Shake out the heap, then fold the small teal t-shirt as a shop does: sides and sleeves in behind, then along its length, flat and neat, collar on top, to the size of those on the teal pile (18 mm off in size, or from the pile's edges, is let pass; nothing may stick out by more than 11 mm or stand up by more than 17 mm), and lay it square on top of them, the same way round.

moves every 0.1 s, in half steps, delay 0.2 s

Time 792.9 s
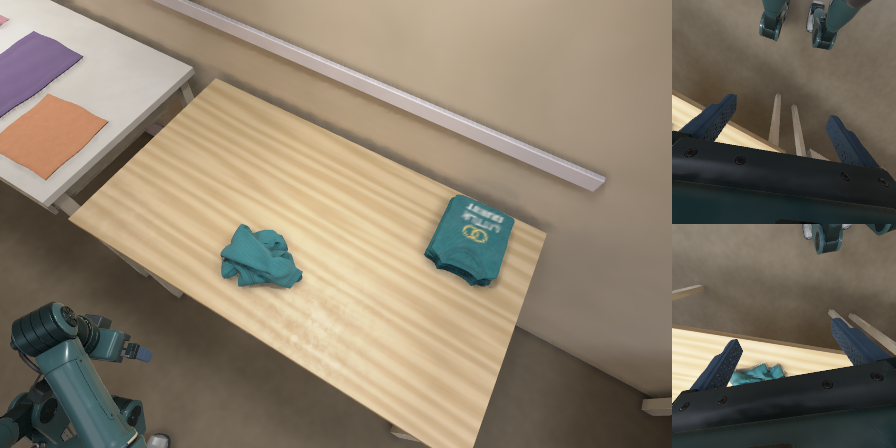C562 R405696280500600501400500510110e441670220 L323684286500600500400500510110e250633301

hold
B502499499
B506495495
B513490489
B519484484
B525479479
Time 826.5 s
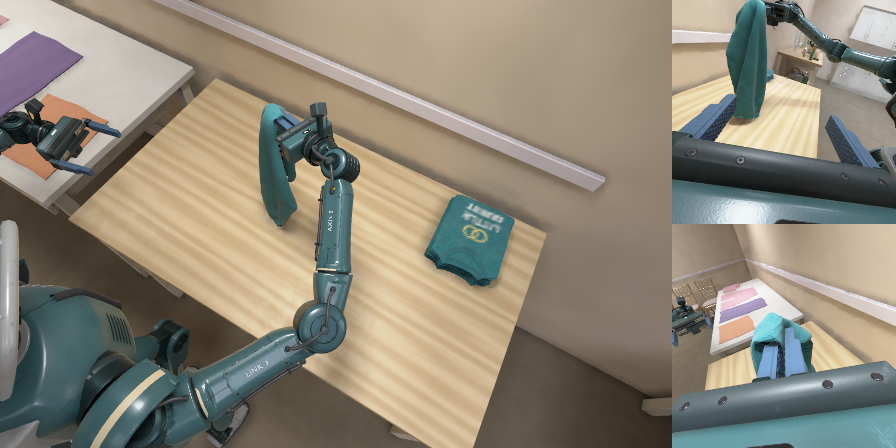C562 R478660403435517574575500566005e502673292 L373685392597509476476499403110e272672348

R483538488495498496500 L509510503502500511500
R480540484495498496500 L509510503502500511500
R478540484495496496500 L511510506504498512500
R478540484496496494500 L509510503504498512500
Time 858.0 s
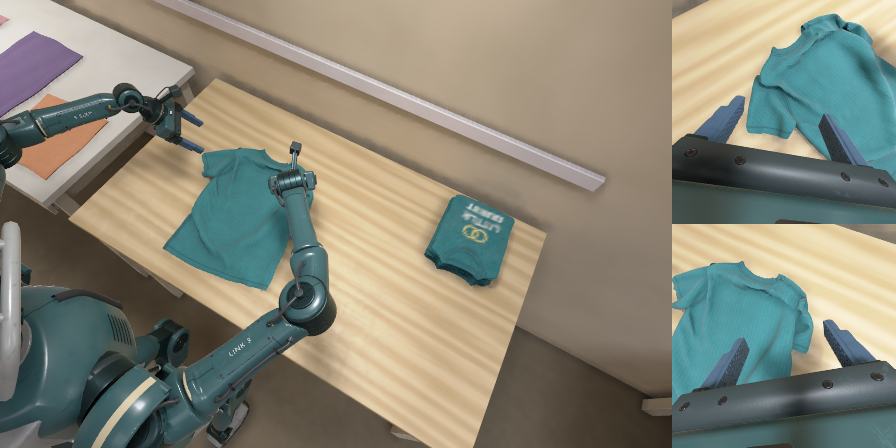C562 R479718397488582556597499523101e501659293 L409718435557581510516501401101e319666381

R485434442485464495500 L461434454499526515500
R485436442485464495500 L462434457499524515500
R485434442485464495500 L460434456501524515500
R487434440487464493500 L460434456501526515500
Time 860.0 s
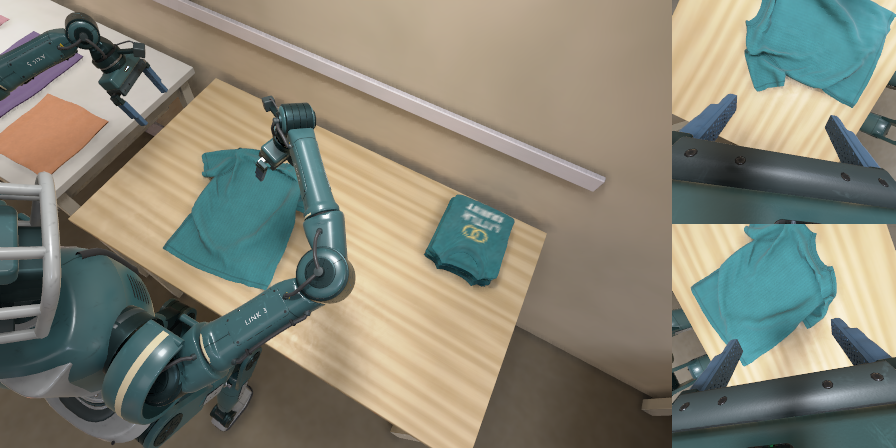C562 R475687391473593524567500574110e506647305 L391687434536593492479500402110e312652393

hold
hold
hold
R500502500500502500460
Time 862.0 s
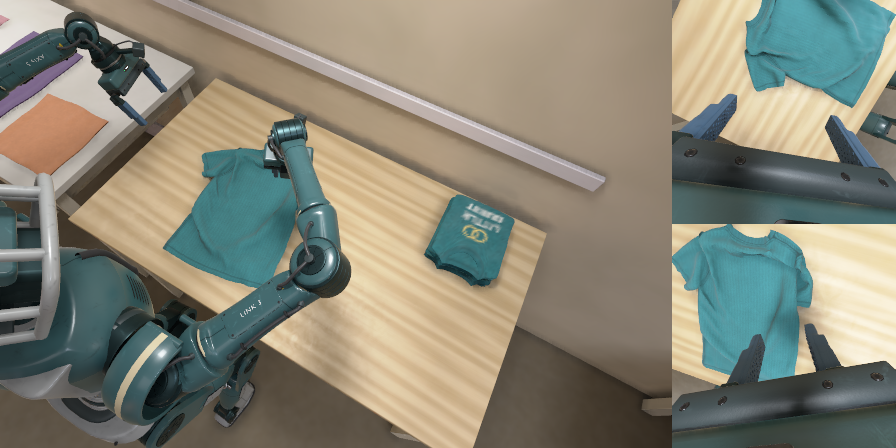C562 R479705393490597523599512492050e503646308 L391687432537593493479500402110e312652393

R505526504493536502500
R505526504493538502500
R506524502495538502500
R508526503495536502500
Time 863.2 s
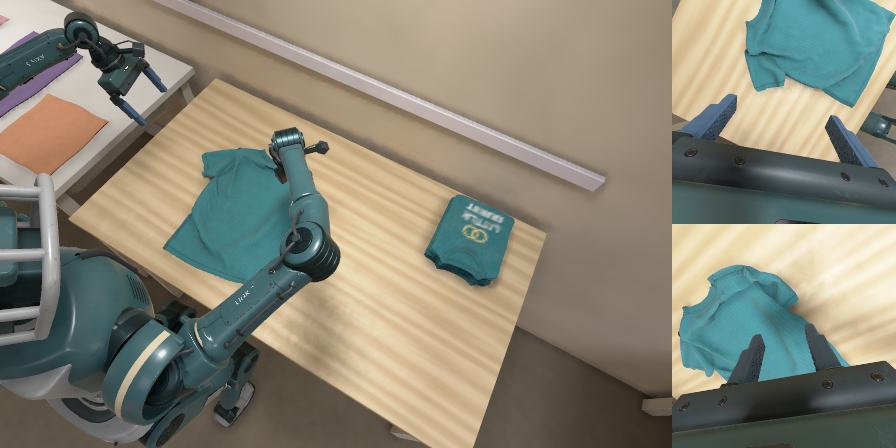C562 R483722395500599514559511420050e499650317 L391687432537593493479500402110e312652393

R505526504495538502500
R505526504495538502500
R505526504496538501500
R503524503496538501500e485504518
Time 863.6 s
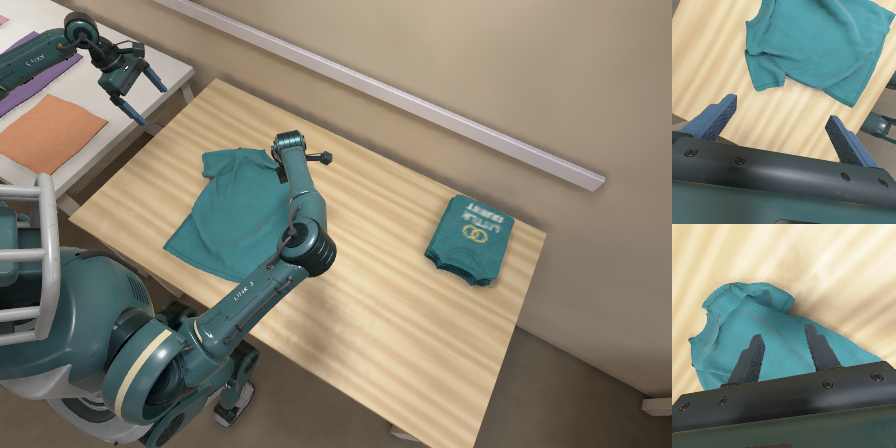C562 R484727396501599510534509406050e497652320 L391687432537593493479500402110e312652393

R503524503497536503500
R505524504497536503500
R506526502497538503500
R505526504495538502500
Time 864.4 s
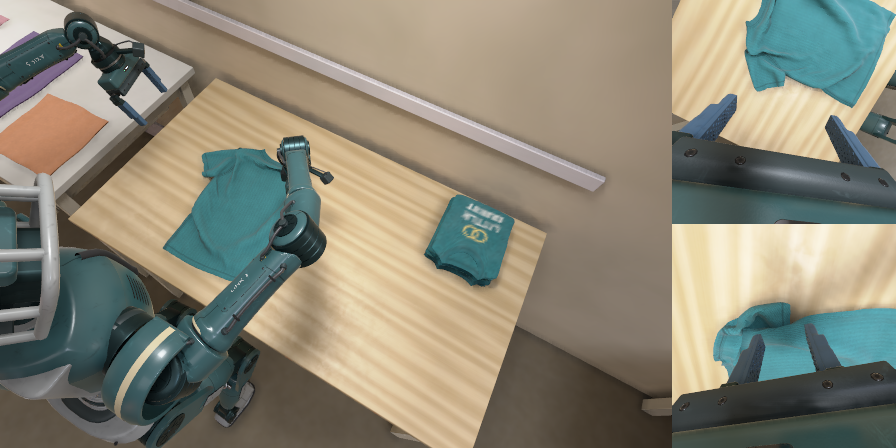C562 R486738397501600502478502403050e492658326 L391687432537593493479500402110e312652393

R501532503497522501500
R500540500
R500542500e501532503
R502542501e502534501
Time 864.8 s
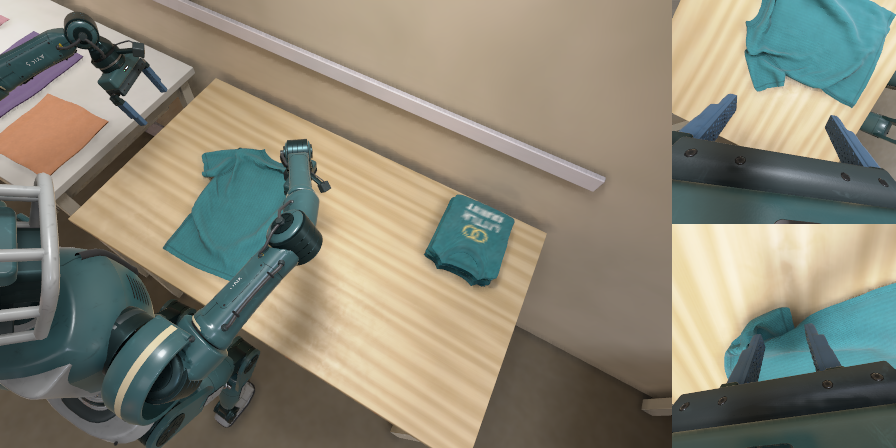C562 R487745398500600500458500409050e490663329 L391687432537593493479500402110e312652393

R502542501
R500540500
R500530500
R500516500
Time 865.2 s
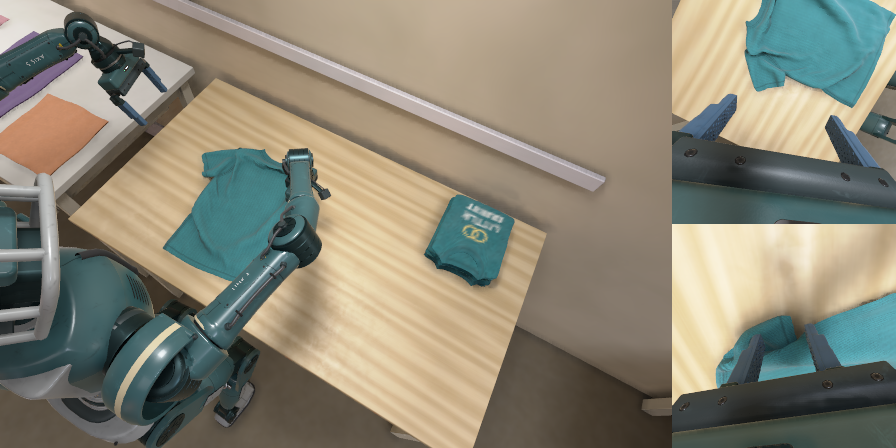C562 R487754398500600500459500409050e490670330 L391687432537593493479500402110e312652393

R500510500
R500508500
R500508500
R500508500
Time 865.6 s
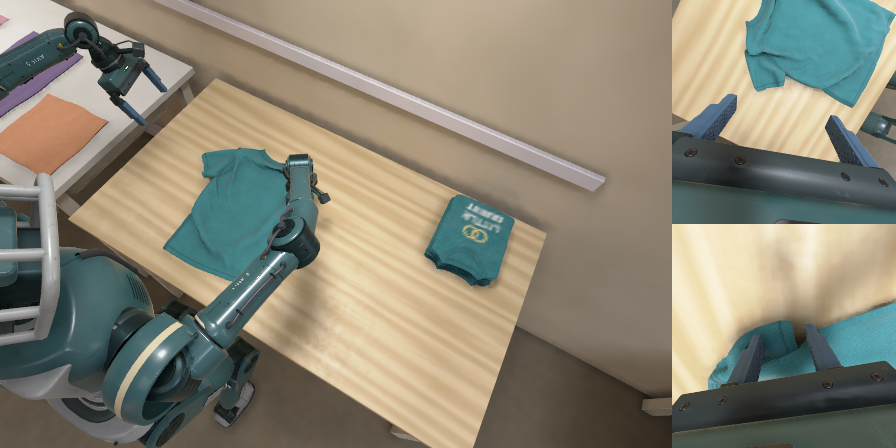C562 R487758398500600500459500409050e490671330 L391687432537593493479500402110e312652393

R500506500
hold
hold
R501504498500500500496
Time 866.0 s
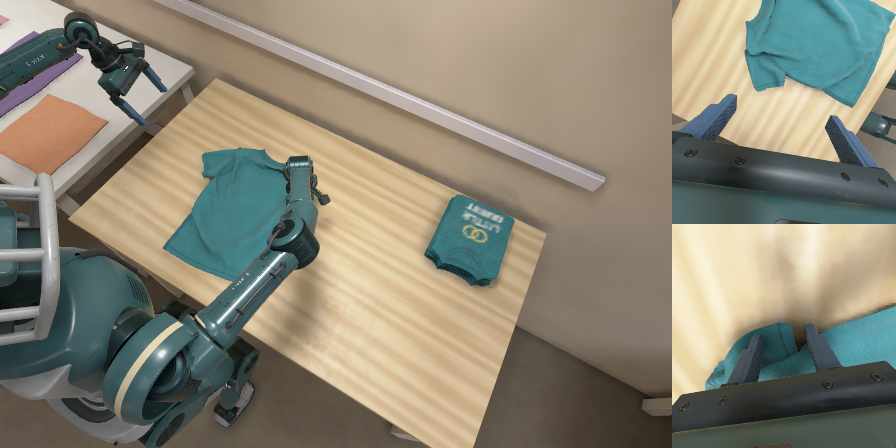C562 R487759398500600500459500409050e489672330 L391687432537593493479500402110e312652393

R503506499
hold
hold
hold
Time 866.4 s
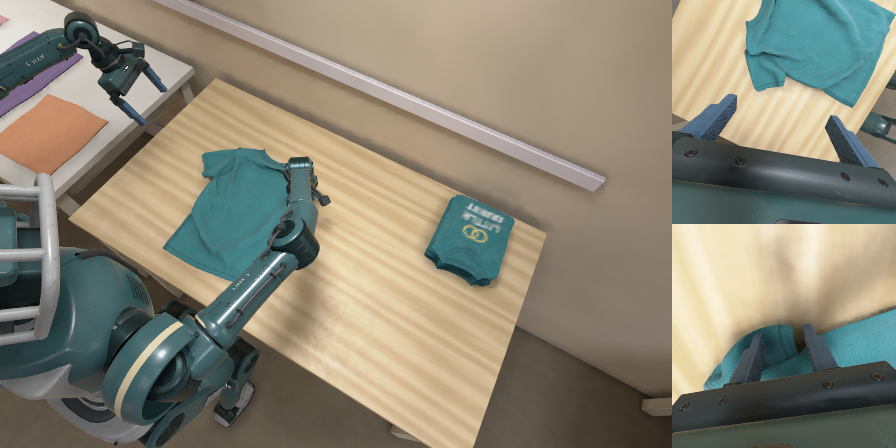C562 R487760398500600500459500409046e490673330 L391687432537593493479500402110e312652393

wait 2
R500500500502500501493
R501500498502502501486
hold
R500500500500500500500
hold
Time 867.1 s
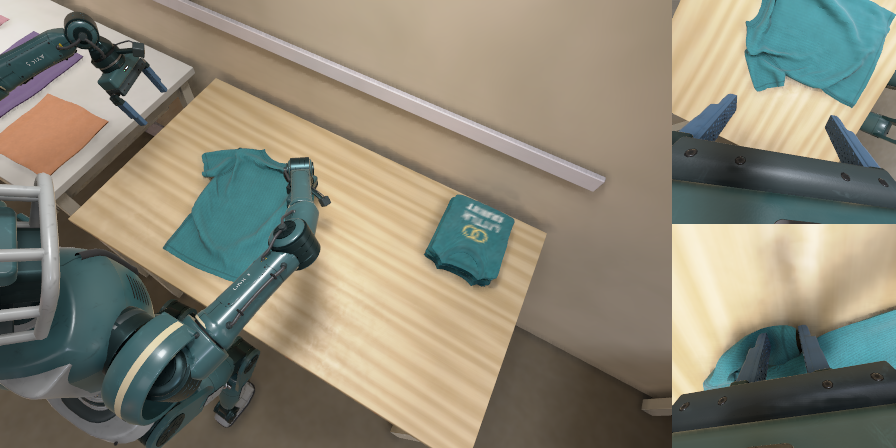C562 R487760398500600501458500409032e490672330 L391687432537593493479500402110e312652393

R500500500500500500490
R500500500500500500490
hold
R500500500500500500503
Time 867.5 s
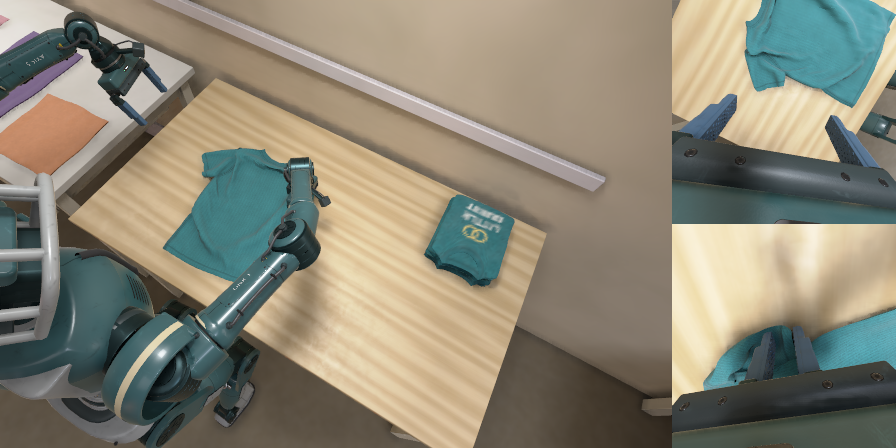C562 R487760398500600501458501409022e490672330 L391687432537593493479500402110e312652393

R500502500500500500494
R500502500500500500490
R500500500500500500490
R500498500500500500490
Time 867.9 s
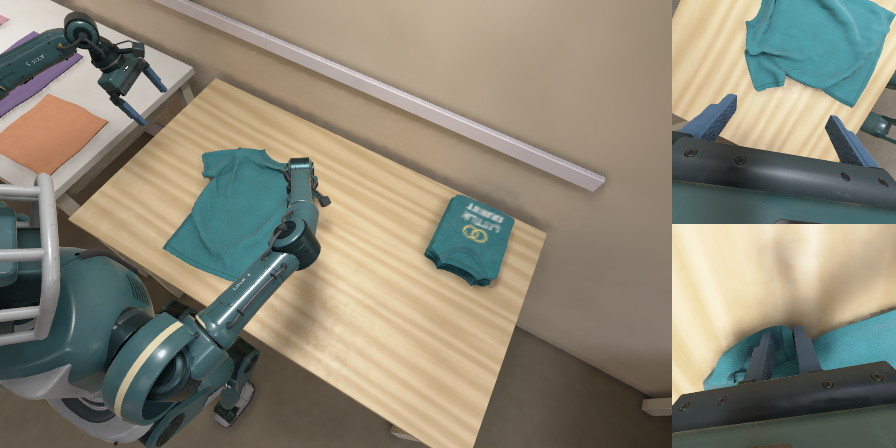C562 R487760398500600501458500409025e490672330 L391687432537593493479500402110e312652393

hold
hold
R500502500500500500503
hold
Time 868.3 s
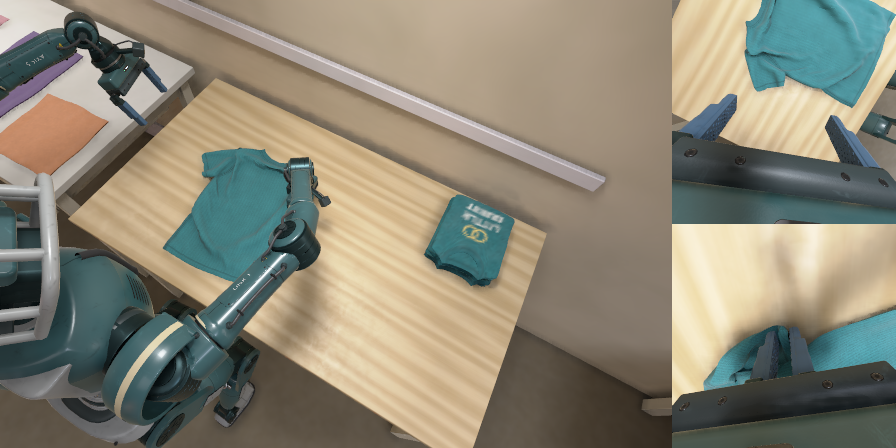C562 R487760398500600501458500409015e490672330 L391687432537593493479500402110e312652393

R500500500500500500491
R500500500500500500491
R500500500500500500493
hold
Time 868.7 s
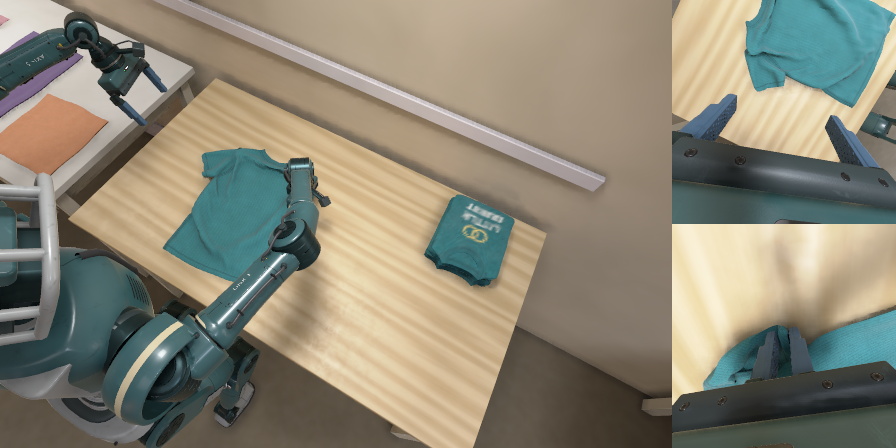C562 R487760398500600501458501409009e490672330 L391687432537593493479500402110e312652393

R500500500500500500495
hold
hold
hold
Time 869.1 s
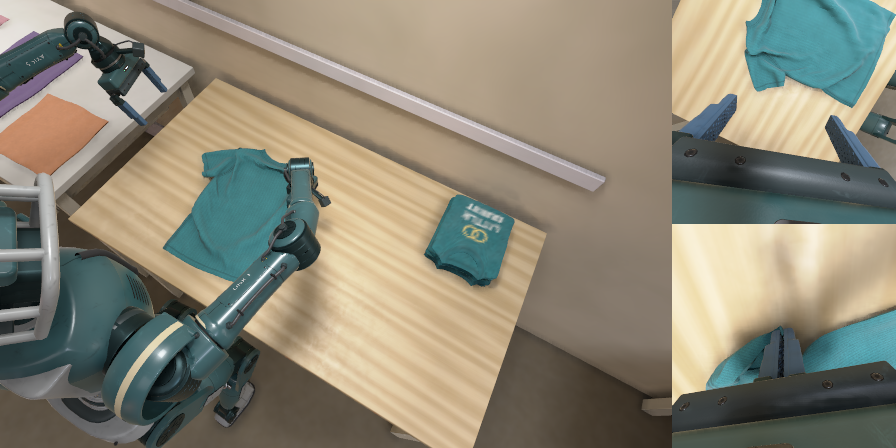C562 R487760398500600501458501409003e490672330 L391687432537593493479500402110e312652393

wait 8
R511494500501490498500 L516506478501498498470
R521488501501478496500 L534510457499496497500
R525484500503474497500 L540510446499496497500
R525486500505476498500 L540510448499496497500
R523486500505476498500 L540512448499496496500
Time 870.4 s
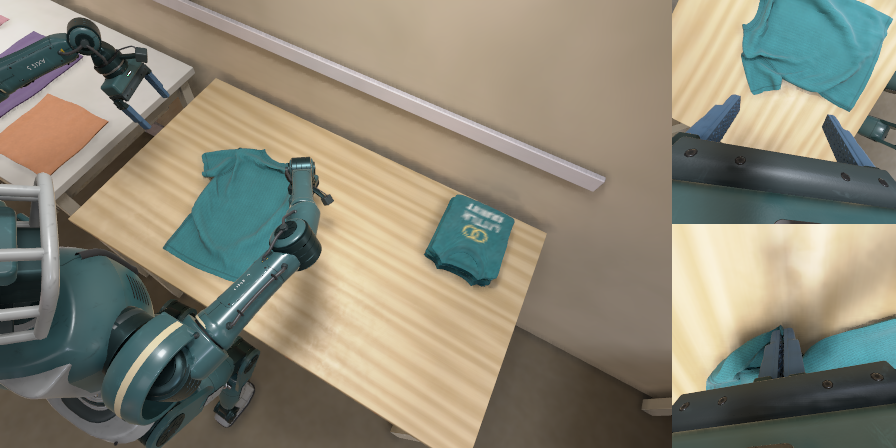C562 R490758398501600502468502405003e491671328 L395688427538592493481500402093e311652393

R523484500504476495500 L540512448498496495500
R525484502504474495500 L540510448498496495500
R525486502504474495500 L541510449499496496480e512490502
R525494507506472494500 L538510452499496496500
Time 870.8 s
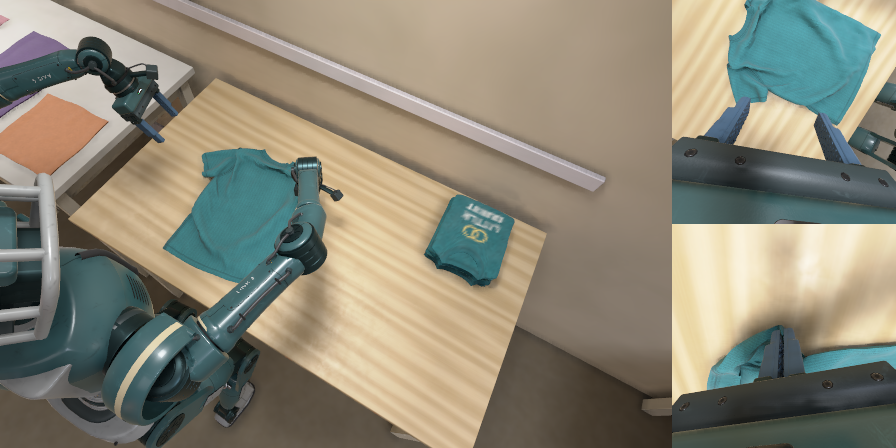C562 R495755398503600505485506401003e494669326 L404691416541591493484500401080e312652393

R523498512506468494500 L534508459499496496500
R524502515507468492500 L532508463499496496500
R524502517507468492500 L532510463499496496500
R524502515506468489500 L533510461498496495500
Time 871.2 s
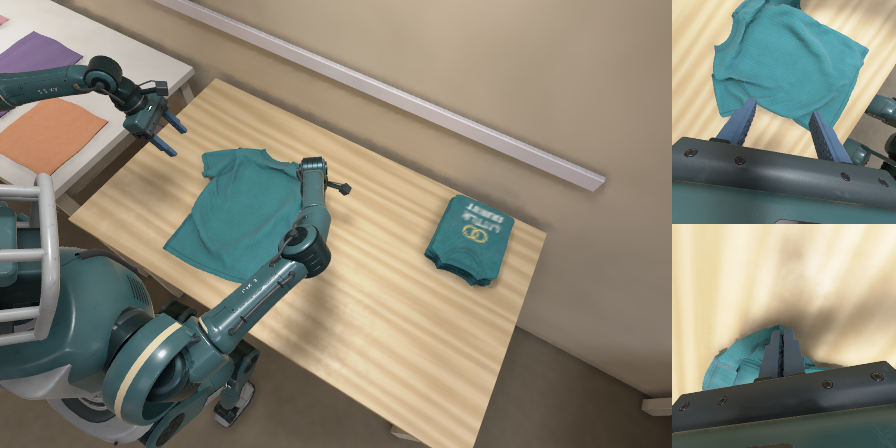C562 R500754400506599511508510401003e496670325 L412693406544590495487501401060e315651394

R524502517506468489500 L532508463498494495500
R524502517506468489500 L532508463499494496500
R524502517506468489500 L533508461499496496500
R523500514506468489500 L533508461499496496500e522490504
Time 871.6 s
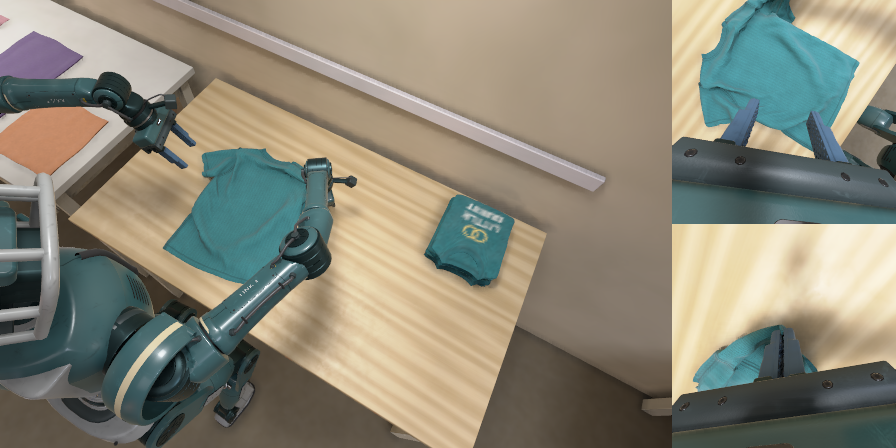C562 R505754403510598517532513406003e496672325 L419695398547588496491500400060e319650395

R523500514506470489500 L530508464499496496500e523486502
R516500510503482492500 L519506477
hold
hold
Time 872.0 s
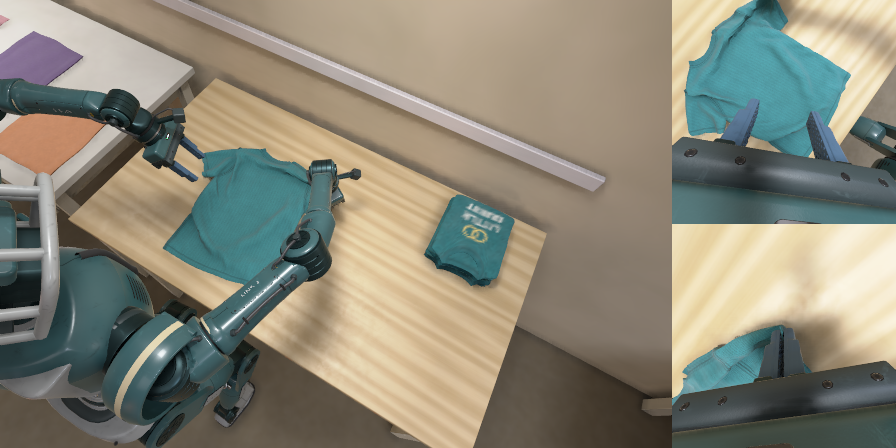C562 R510754406513596524552514416003e496673324 L426696390549587497494500400060e324648396

hold
hold
L515518482501486504488
L530536464500472511500
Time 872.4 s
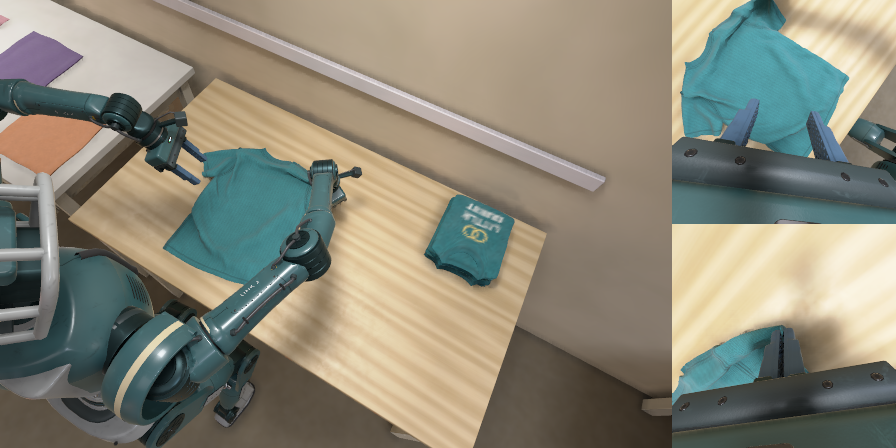C562 R510754407513596524553513416003e496673324 L426697390550587497494500400060e324648396

L539544455500466513500
L538544454500466513500
R500500500500498500500 L536546453497466514500
L535546455495466513500
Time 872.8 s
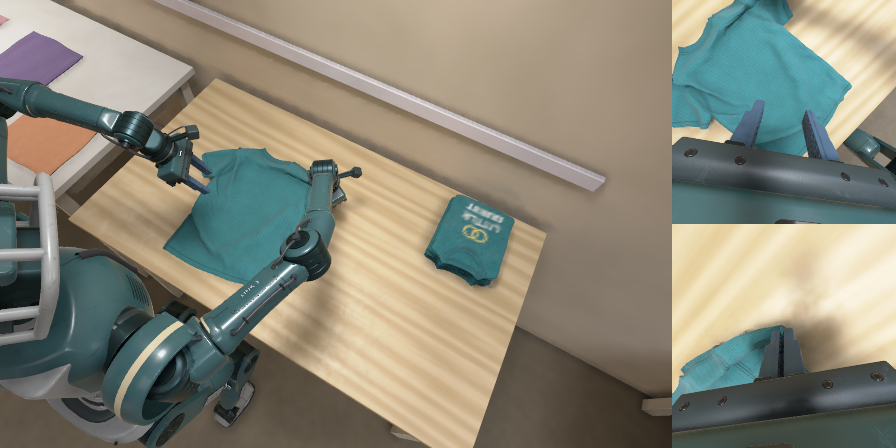C562 R510754407513596524553513416003e496673324 L432704383543590506513500401048e339642396

L536546453495466513500
L536544453495466513500e595490476
L534546451493466513500
L534544451493466513500
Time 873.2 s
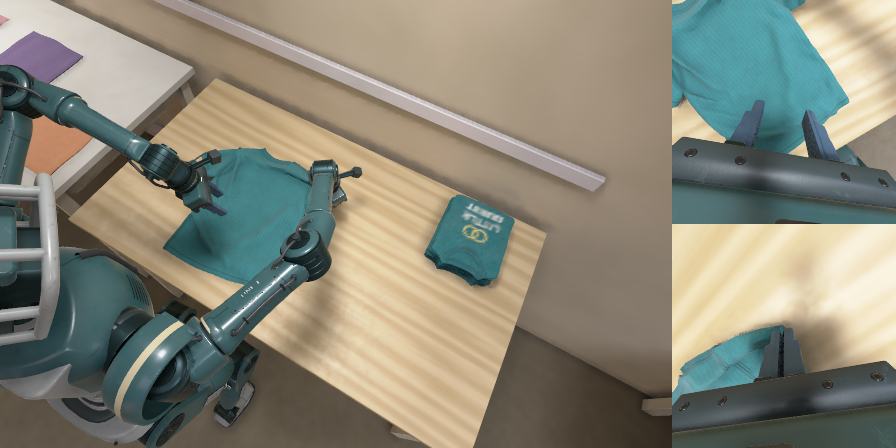C562 R510754407513596524554513417003e496673324 L440714372531594512537500407048e359640392

L534546451492466512500
L536544451492466512500
L536544451492466512500
L536544451490468509500
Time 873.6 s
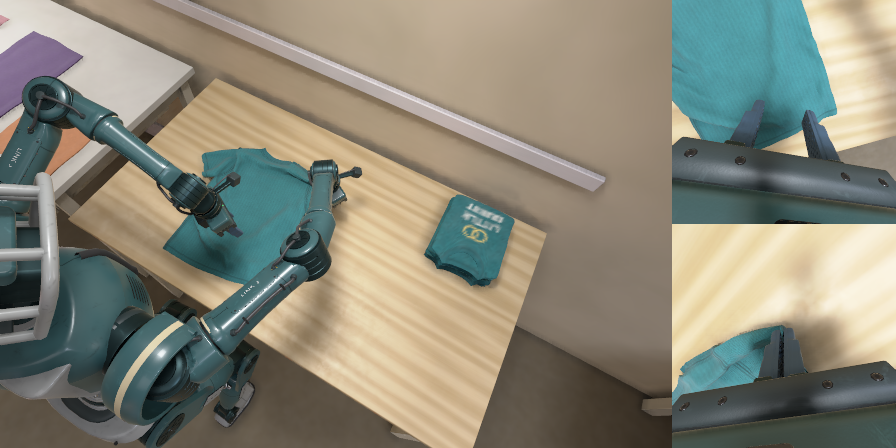C562 R510754407513596524554513417003e496673324 L448724362519597514560500420048e378643386

L537544449490468509500
L537542449488468509500
L538542448488466509500
L537544449489466507500
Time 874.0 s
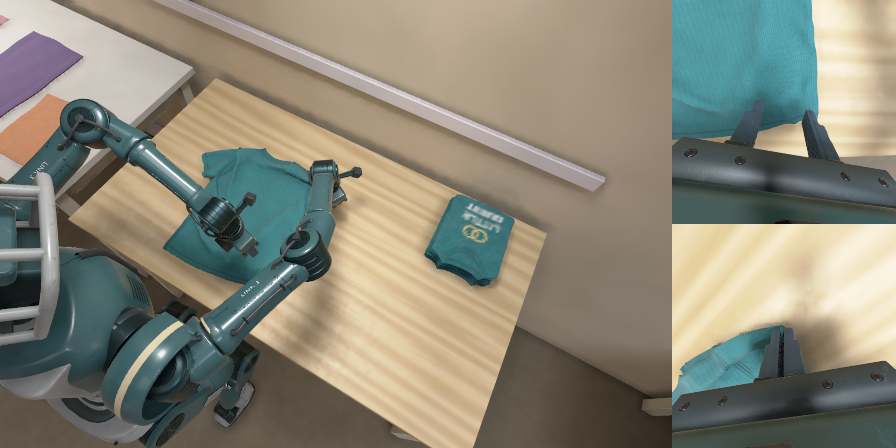C562 R510754407513596524554513417003e496673324 L456733351508599510578500437048e392651378

L537544449487468506500
L536544451488470504500
L523542470493480502500e521550482
L508540488e507548498
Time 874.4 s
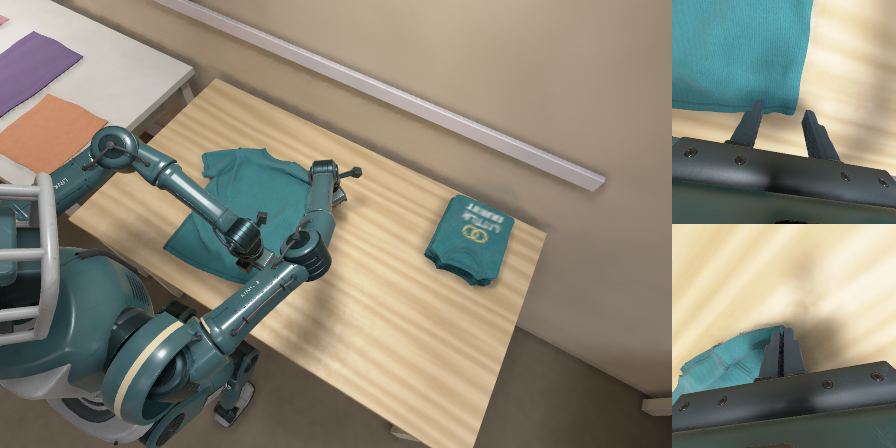C562 R510754407513596524554513417003e496673324 L464742341501600502591500458048e402661370

L500540500e501544504
L499538502e501540504
R500500500 L500524500e499530502
hold
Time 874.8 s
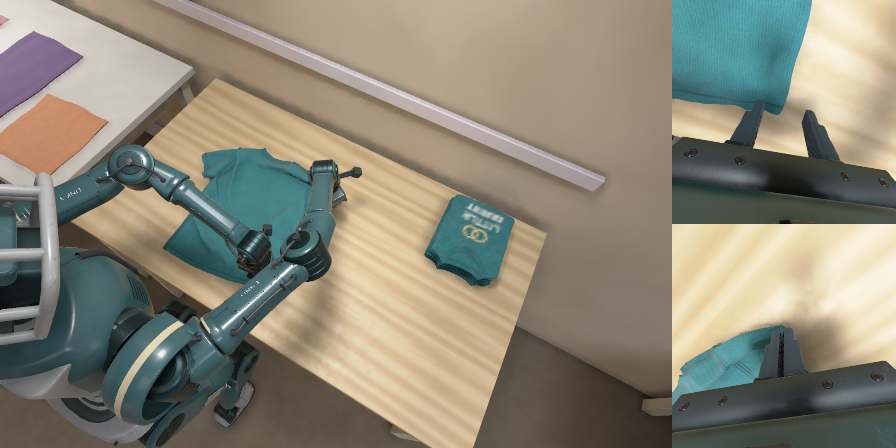C562 R510754407513596524554513417003e496673324 L466751338500600500593500464048e403671370

hold
hold
L498510499
L496520501499500502500
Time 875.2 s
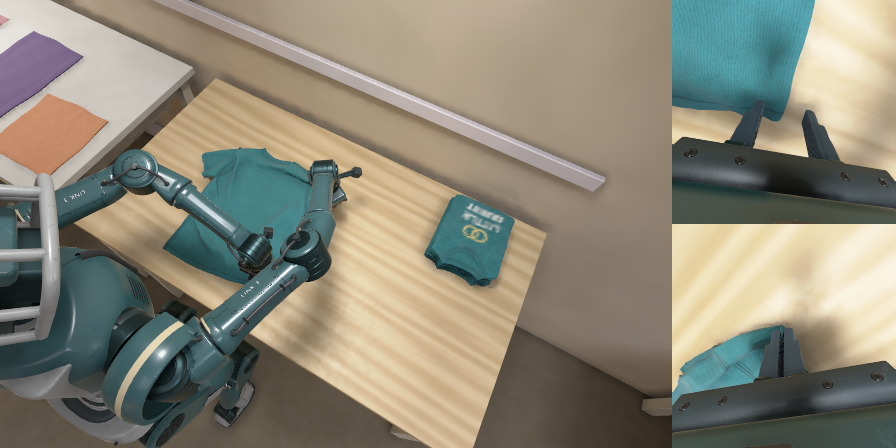C562 R510754407513596524554513417003e496673324 L466753338501600500593500463048e403672370

L494524500
L496522499e497522501
L500514500e497522501
L499510502e494522504
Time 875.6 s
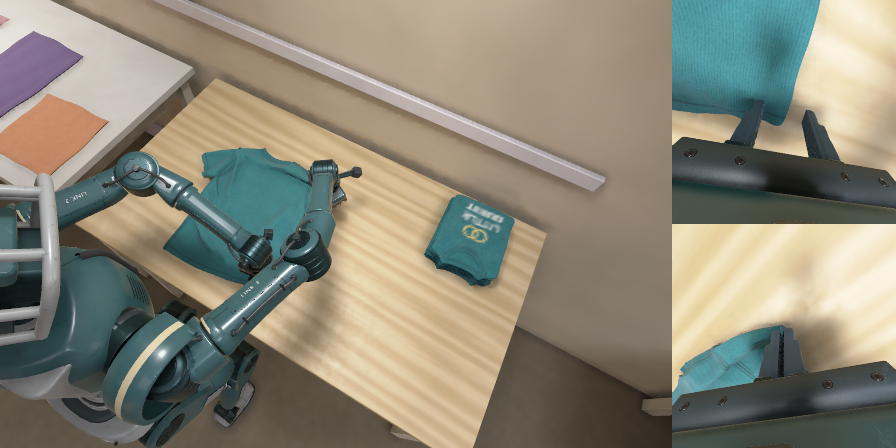C562 R510754407513596524554513417003e496673324 L465757338500600500593500463048e403676370

L500508500
L500508500
L500506500
L500510500
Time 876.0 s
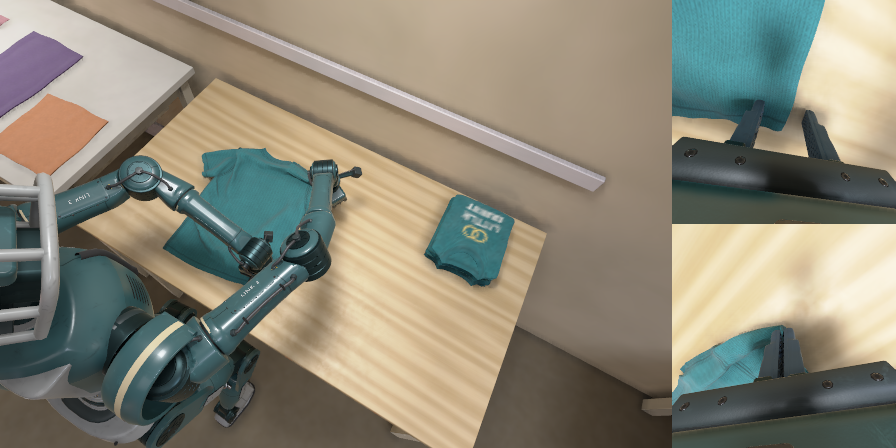C562 R510754407513596524554513417003e496673324 L465759338500600500593500463048e402679370

hold
hold
L497514501499502497493
L492518504499502497486
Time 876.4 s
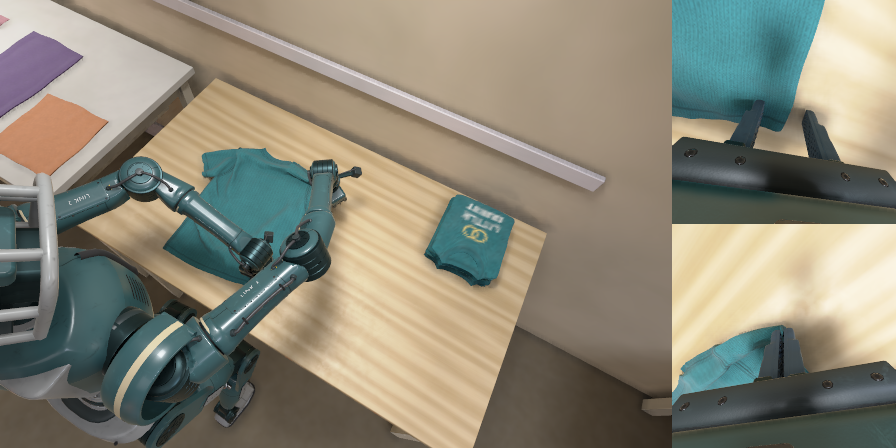C562 R510754407513596524554513417003e496673324 L465759338499600500593501463048e403679370

L490518505
L495518502499500497489
L495518502
L495518502499500497490
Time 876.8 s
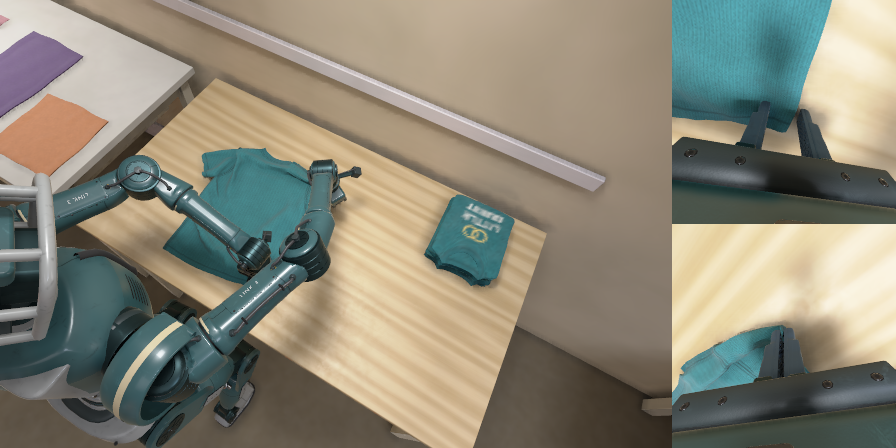C562 R510754407513596524554513417003e496673324 L463760339499600500593501463030e401679371

L492518504499500497490
L495518502499500497490
L492518504499500497493
L493518502499500497495
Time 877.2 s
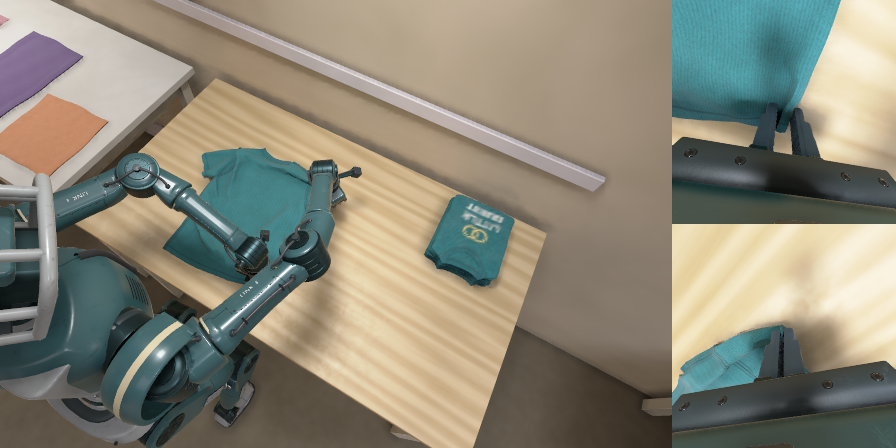C562 R510754407513596524554513417003e496673324 L462759339500600501593501463014e401678373

L490520505498500499495
L490520505
L492520504
hold
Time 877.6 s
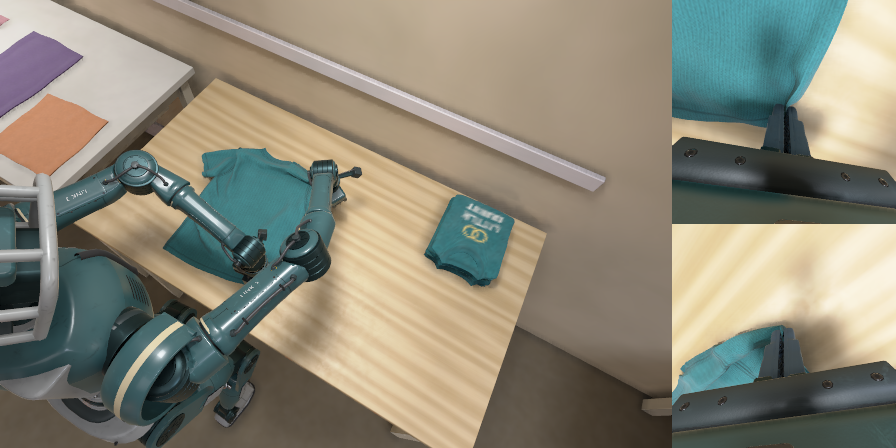C562 R510754407513596524554513417003e496673324 L461759340501600500593499463003e399678374

hold
L492520504
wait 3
R492486504503494497500 L485516505499500502500
R482472509504486495500 L481510506498500499500
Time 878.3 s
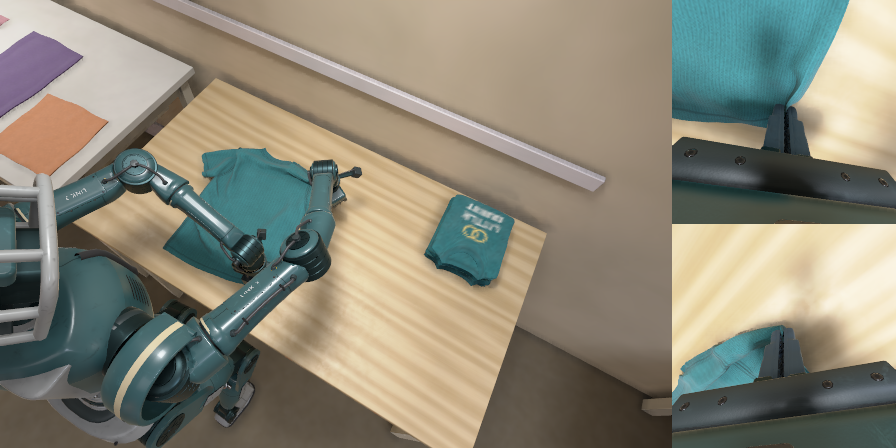C562 R510754407513596524554513417003e496673324 L461759340502600500593498463003e399678375

R478462509503482492500 L483502505498500495500
R478464509501482492500 L489492502496500492500
R478462507503482492500 L493484502496500492500
R476464508503482492500 L496480501496500492500
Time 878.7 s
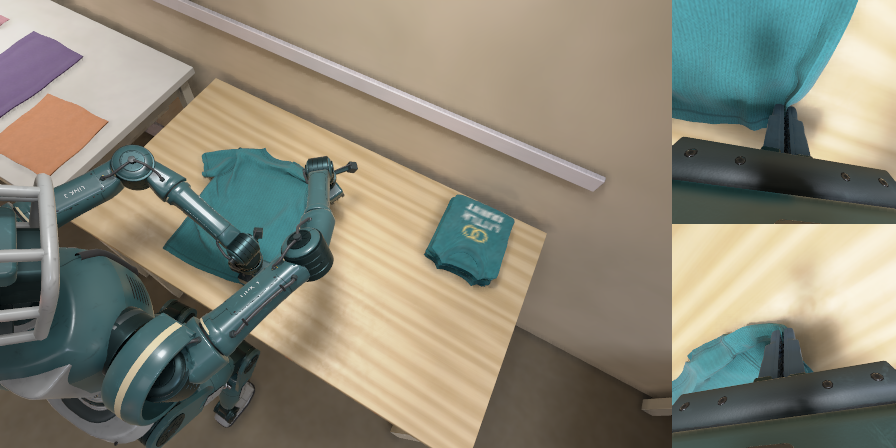C562 R507749408514595527561513422003e497669323 L458759340503600499593496463003e397677377

R475470510503482491500 L493484502496500492500
R470478513501482490500 L490488505497500490500
R467480514501482492500 L487490506497500490500
R468480512501482492500 L487490506496500492500
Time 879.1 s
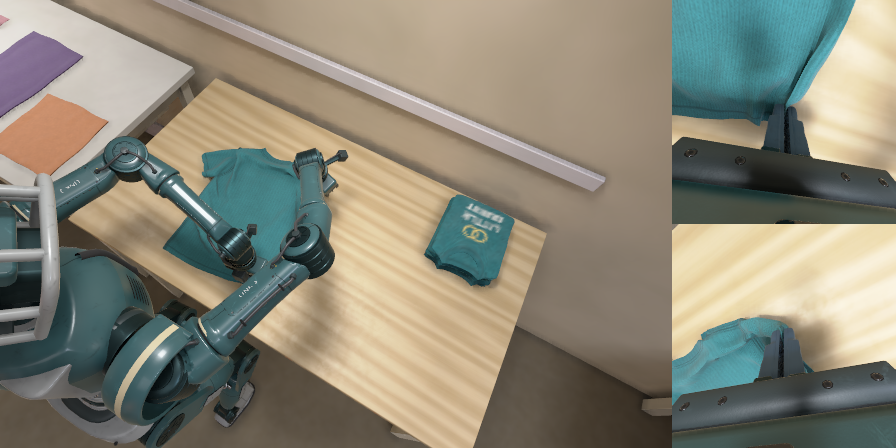C562 R502742410517594531571510431003e497663323 L457756341509600496592490463003e393675381

R468480512503482491500 L488492504494500492500
R467480514501482490500 L488492504496500492500
R467480514501484492500 L487492506497500490500
R467482514501484490500 L487492506497500490500
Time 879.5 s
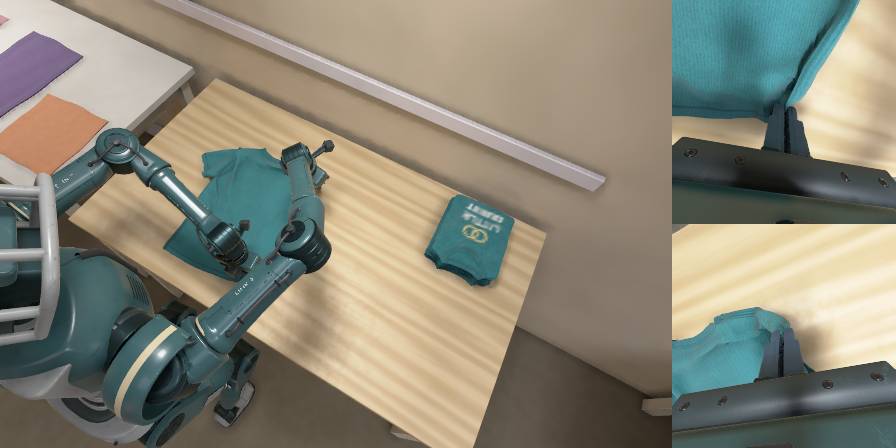C562 R494737413519592535581506442003e494659324 L454753342517598493591482463003e386673386

R462488516502484488500 L485496505495500490500
R455496518500484487500e469484523 L485498505495500490500
R453500519499484485500e465490526 L483500507495500490500
R455500518499484485500e466492524 L483500507495500490500
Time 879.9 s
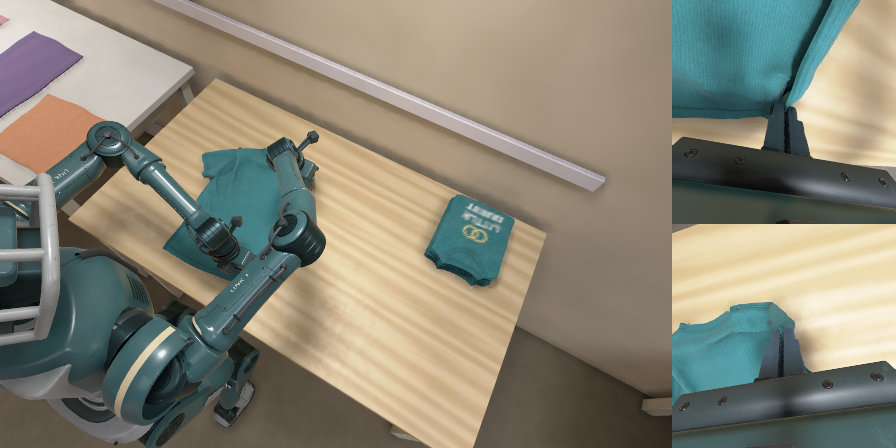C562 R486734416522590538588499452003e490656328 L451752343524597490590474464003e380673390

R454502518499484485500e466498524 L485502507495500490500
R453500519499484485500 L485502505495500490500
R453500519499486485500 L483500507495500490500
R455500518499486485500 L483500507495500490500
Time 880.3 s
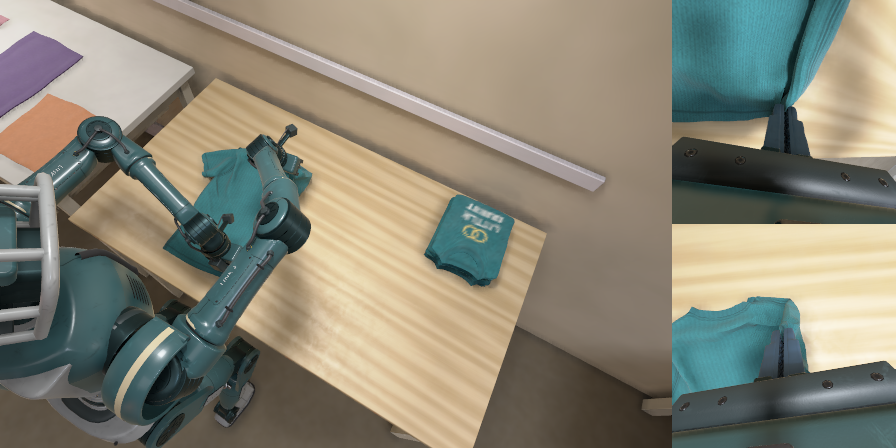C562 R476734420527587540592489463003e482655333 L448752345531594487587466465003e373674394

R460510516496486486500 L485502507497500490500
R465518515496486486500 L487506506497500490500e473506510
R466522513496488486500 L488508504497500490500e473506510
R466522513496488486500e472530518 L488508504496500492500
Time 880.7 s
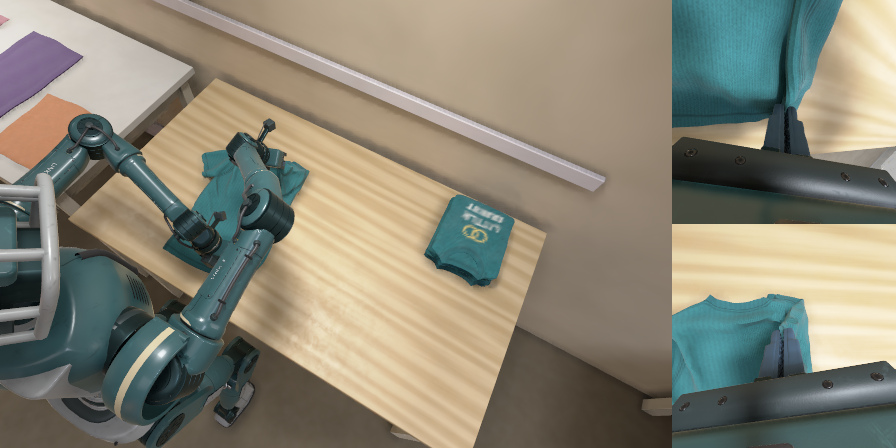C562 R467735423532585542594478473002e475657338 L444752346538591485585459466003e366675397

R466524513496488488500 L486506504496500492500
R467522514496488488500 L487506506497500490500
R466522513496488486500e467532516 L487508506497500490500
R466524513496488486500e469540515 L486508504494500492500
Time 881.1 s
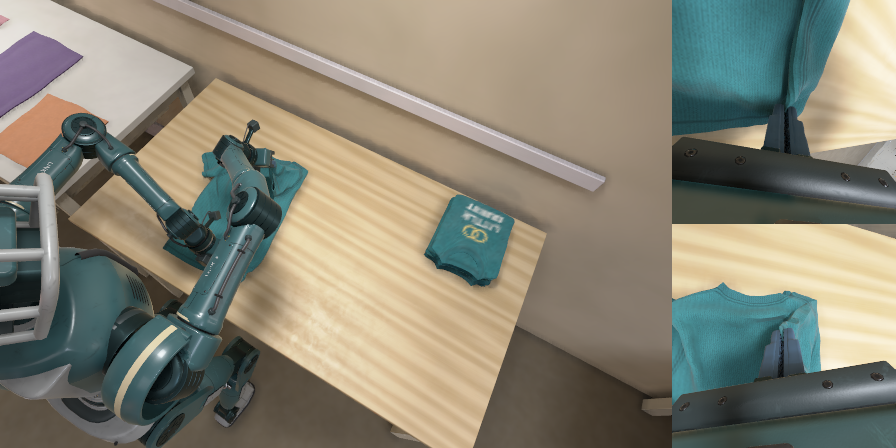C562 R460740426536583543593469482002e468663342 L441754347544588482582453467003e360678398

R467534514494486487500e470552513 L487508506496498492500
R468542512492484487500e462556510 L487510506498500493500e482508502
R468548512490484486500e459562509 L488512504498500493500e476514502
R473542512490486486500e453556507 L490510505498500493500
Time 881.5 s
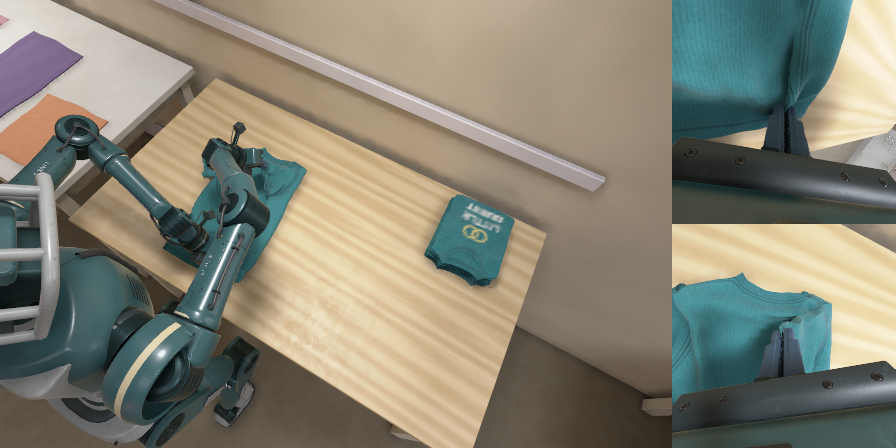C562 R454745429540581544591460491002e463670344 L439755348549585480579447469003e356680399

R483528505494492492500 L493508502497500497500
R493510502499496496500
hold
hold
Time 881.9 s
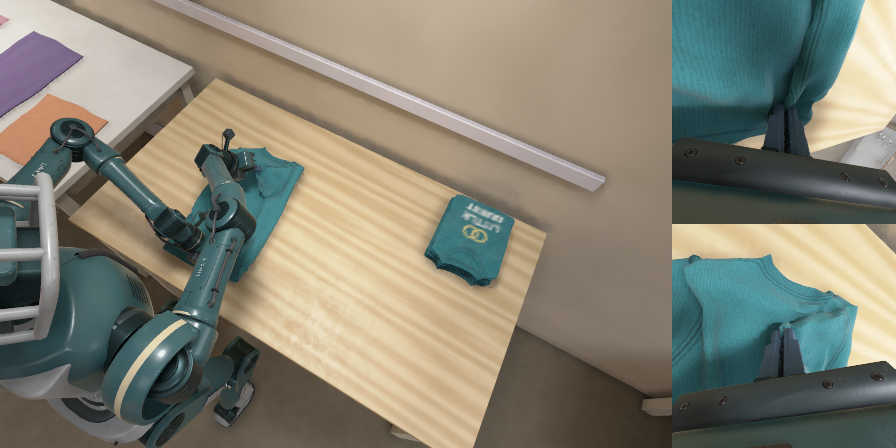C562 R448753431543580543587452502002e454681345 L437757349552582479577443470003e351683400

hold
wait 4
R494502500497500501500 L497498501
R487504502 L495496502501500498500
R482506502 L493496502
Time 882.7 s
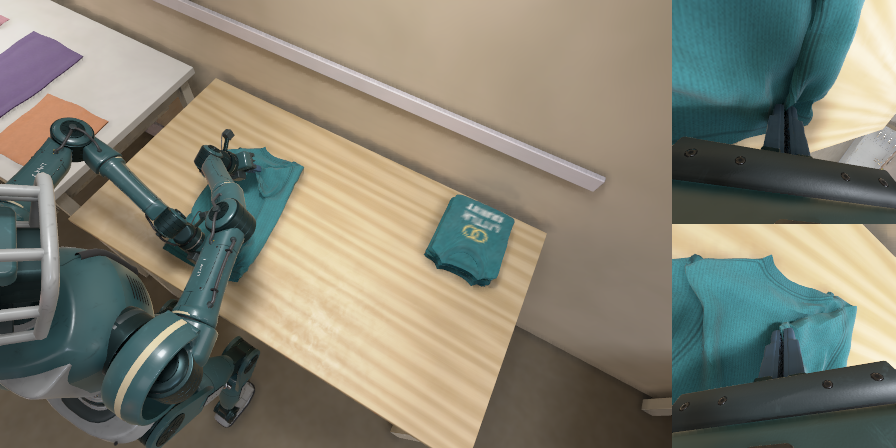C562 R448753431543579543587451503002e454681345 L437757349552583479577444470003e351683400

R485506501 L494498500
R487504502 L494498500
R487506502 L493498502
L496498501501500498500
